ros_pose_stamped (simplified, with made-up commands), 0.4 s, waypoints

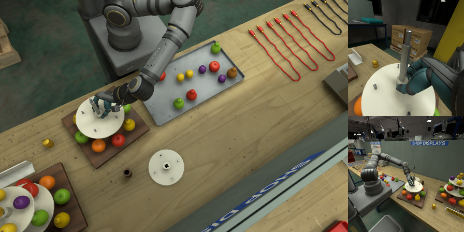R 330 -235 134, 19 -57 -80, -95 -30 -1, 22, tips 13 21 105, 17 56 105, 3 55 105. Base. Camera 726 -210 909, -30 24 -92, 51 86 6
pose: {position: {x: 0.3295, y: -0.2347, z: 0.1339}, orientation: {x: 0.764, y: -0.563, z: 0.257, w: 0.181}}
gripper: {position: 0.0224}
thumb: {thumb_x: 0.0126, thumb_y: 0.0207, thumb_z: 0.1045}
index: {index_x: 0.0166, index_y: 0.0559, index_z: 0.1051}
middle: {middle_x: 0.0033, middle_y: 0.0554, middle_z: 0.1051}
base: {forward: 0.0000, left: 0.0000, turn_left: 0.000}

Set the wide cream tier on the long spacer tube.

pose: {position: {x: 0.3292, y: -0.2345, z: 0.1291}, orientation: {x: 0.765, y: -0.563, z: 0.257, w: 0.180}}
gripper: {position: 0.0072}
thumb: {thumb_x: 0.0143, thumb_y: 0.0318, thumb_z: 0.1020}
index: {index_x: 0.0166, index_y: 0.0484, index_z: 0.1033}
middle: {middle_x: 0.0036, middle_y: 0.0530, middle_z: 0.1045}
base: {forward: 0.0002, left: 0.0001, turn_left: 0.000}
